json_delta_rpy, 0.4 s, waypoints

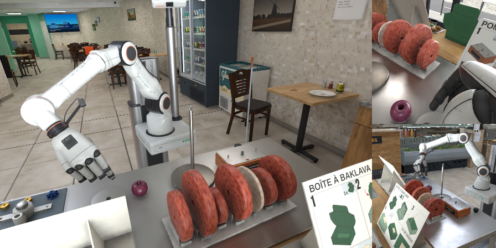R 496 -358 127, -9 41 -91, 98 20 0, 14, tips 22 42 177, 22 91 178, 9 62 105, -14 57 94, -30 55 85. Camera 1181 -394 571, -82 41 -40, 46 88 -4

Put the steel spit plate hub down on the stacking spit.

{"arm": {"rotation": {"roll": 0.1, "pitch": 0.0, "yaw": 0.0}, "grip": 0.02, "thumb": {"thumb_x": 0.1, "thumb_y": 6.5, "thumb_z": 0.0}, "index": {"index_x": 1.1, "index_y": -10.0, "index_z": 0.1}, "middle": {"middle_x": -0.1, "middle_y": 0.1, "middle_z": 0.2}, "ring": {"ring_x": -0.3, "ring_y": -0.4, "ring_z": 0.2}, "little": {"little_x": 0.3, "little_y": 0.0, "little_z": 0.1}}}
